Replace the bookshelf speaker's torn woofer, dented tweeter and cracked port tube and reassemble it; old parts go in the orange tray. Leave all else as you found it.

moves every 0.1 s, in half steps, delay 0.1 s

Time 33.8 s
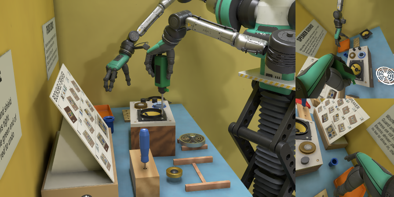C518 R467604620500600499432499426096t515488623i523604625m507606626r490540566l478539559e539505674 L511576553501600499561499421036t516479624i521428626m504428626r488430622l472434609e590544485

R501498501500500500500
R501500501
hold
hold
hold
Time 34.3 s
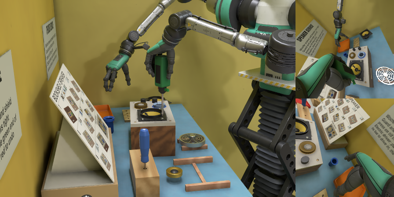C518 R467604620500600499432499426096t515488623i523604625m507607626r490540566l478539559e539505674 L511576553501600499561499421036t516479624i521428626m504428626r488430622l472434609e590544485

hold
hold
R501498499
L501496499
hold
R503498500
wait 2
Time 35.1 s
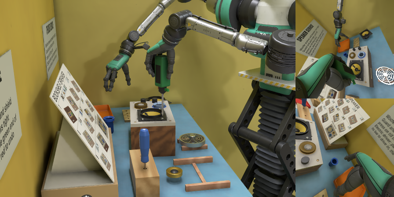C518 R467604620500600499432499426096t515488623i523604625m507606626r490540566l478539559e539504674 L511575553501600499561499421036t516479624i521428626m504428626r488430622l472434609e590544485

hold
R500500500
hold
hold
hold
hold
hold
hold
hold
hold
hold
Lt501463487i499524493m500515495
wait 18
L500504503500498500500
L500512503503498500500
L500522503
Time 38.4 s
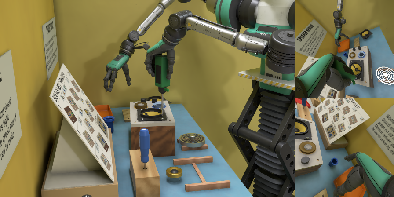C518 R467604620500600499432499426096t515488623i523604625m507607626r490540566l478539559e539504674 L511576554501600500562499422036t515479624i521428626m504428626r488430622l472434609e591545485

L500526500
L500518500
L501518499
hold
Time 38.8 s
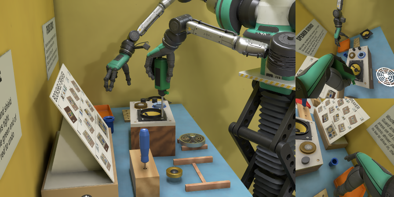C518 R467603620500600499432499426096t515488623i523604625m507606626r490540566l478539559e539504674 L511578554500600501562501422035t515479624i521428626m504428626r488430621l472434609e591546485

hold
hold
hold
L500516497
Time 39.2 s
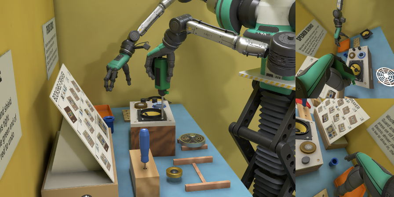C518 R467604620500600499432499426096t515488623i523604625m507606626r490540566l478539559e539504674 L511578554500600501562501422035t515479624i521428626m504428625r488430621l472434609e591546485

L500516497
L500516497
L500514497
hold
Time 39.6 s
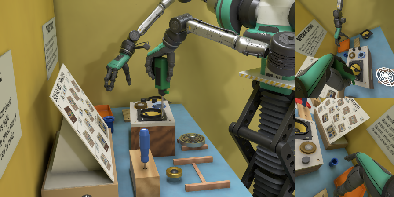C518 R467604620500600499432499426096t515488623i523604625m507606626r490540566l478539559e539504674 L511578554500600501562501422035t515479624i521428626m504428625r488430621l472434609e591546485

hold
hold
L500516497
L499516499
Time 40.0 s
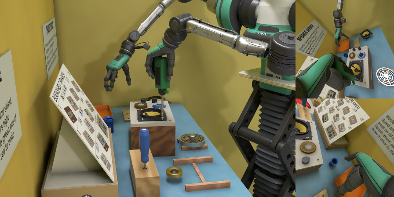C518 R467604620500600499432499426096t515488623i523604625m507606626r490540566l478539559e539504674 L511578554500600501562501422035t515479624i521428626m504428625r488430621l472434609e591546485

L499516499
hold
L500516497
hold
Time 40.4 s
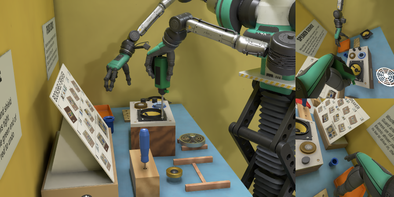C518 R467604620500600499432499426096t515488623i523604625m507606626r490540566l478539559e539504674 L511577554500600501562501422035t515479624i521428626m504428625r488430621l472434609e591545485

hold
hold
L500518497
hold
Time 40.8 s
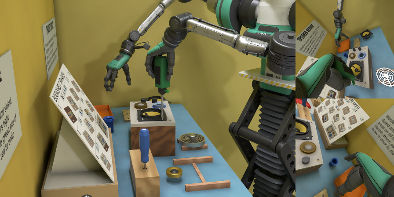C518 R467603620500600499432499426096t515488623i523604625m507606626r490540566l478539559e539504674 L511577554500600501562501422035t515479624i521428626m504428625r488430621l472434609e591545485

L500516497
Lt503463487r500503500
hold
hold
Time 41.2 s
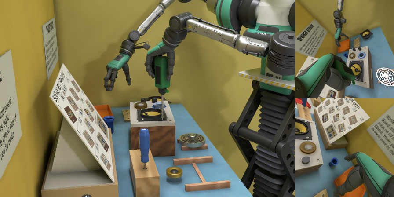C518 R467604620500600499432499426096t515488623i523604625m507606626r490540566l478539559e539504674 L511577554500600501562500422035t515479624i521428626m504428625r487430622l472434609e591545485

L499514499i500524492r501504499
hold
hold
hold
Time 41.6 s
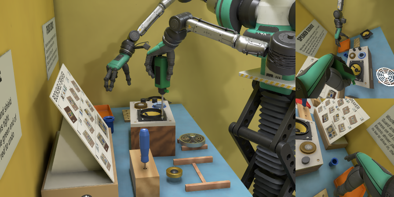C518 R467604620500600499432499426096t515488623i523604625m507606626r490540566l478539559e539504674 L511577554500600501562500422035t515479624i522429626m504428625r488430622l472434609e591545485

L501514499
hold
L500512497
hold
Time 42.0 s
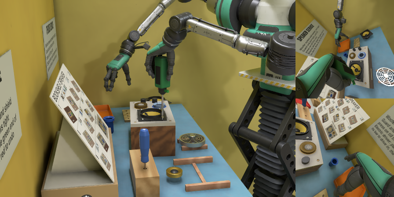C518 R467604620500600499432499426096t515488623i523604625m507607626r490540566l478539559e539504674 L511577554500600501562500422035t515479624i522429626m504428625r488430622l472434609e591545485

hold
hold
hold
L497494500
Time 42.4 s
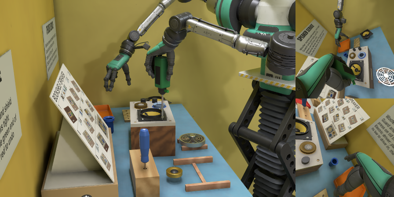C518 R467604620500600499432499426096t515488623i523604625m507606626r490540566l478539559e539504674 L511577554500600501562500422035t515479624i522429626m504428625r488430622l472434609e591545485

L490478499
L466476497
L442482495
L427494494
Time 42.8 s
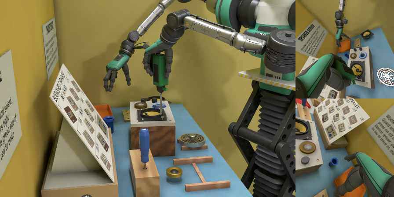C518 R467604620500600499432499426096t515488623i523604625m507607626r490540566l478539559e539504674 L508574553501600501562500422036t515479624i522429626m504428626r488430622l472434609e589544487

L427498494
L448506495
L473510498e489492520
Re501504504 L490510499e497496506
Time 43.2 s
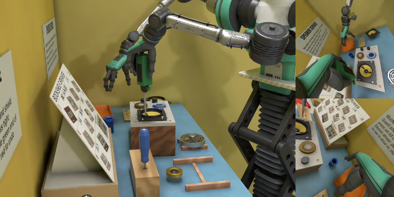C518 R467604620500600499432499426096t515488623i523604625m507606626r490540566l478539559e539504674 L495574553501600501562500422036t515479624i522429626m504428626r488430622l472434609e582541497

Lt504462487
hold
L501498501
hold
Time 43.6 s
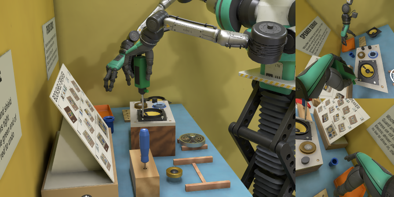C518 R467604620500600499432499426096t515488623i523604625m507607626r490540566l478539559e539505674 L493576552501600501562500422036t516479625i522429626m504429626r488431622l472434609e581540498

hold
hold
hold
hold
hold
hold
hold
hold
hold
hold
hold
hold
hold
hold
hold
Lt502462487
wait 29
Lt501462487i498524492
hold
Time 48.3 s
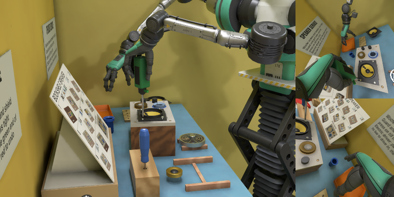C518 R467604620500600499432499426096t515488623i523604625m507606626r490540566l478539559e539505674 L493576553501600501562500422036t516479625i522429626m504429626r488431622l472434609e581540498

hold
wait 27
L500502500
L500508500499500501500
L500520500
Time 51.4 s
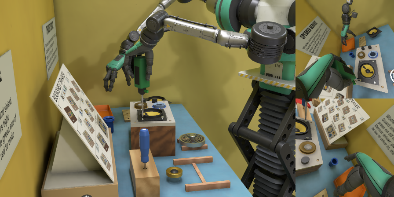C518 R467604620500600499432499426096t515488623i523604625m507607626r490540566l478539559e539505674 L493576552501600501562500422036t516479625i521429626m504429626r488431622l472434609e581540498

L501526501
L503520500
L501520499
hold
